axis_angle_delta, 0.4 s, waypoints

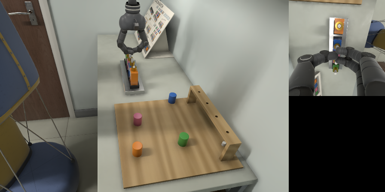R 628 206 152, 1 -1 -100, -96 -28 0, 0, tips 0 -8 158, 15 6 160, -15 6 160. Base. Camera 739 -586 531, -4 78 -62, 99 9 5

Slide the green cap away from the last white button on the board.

position: 0.0 0.0 0.0; gripper: 14.1; thumb: 0.0 -8.2 1.9; index: 0.0 7.7 2.0; middle: 0.0 7.7 2.1
base: 0.0 0.0 0.0
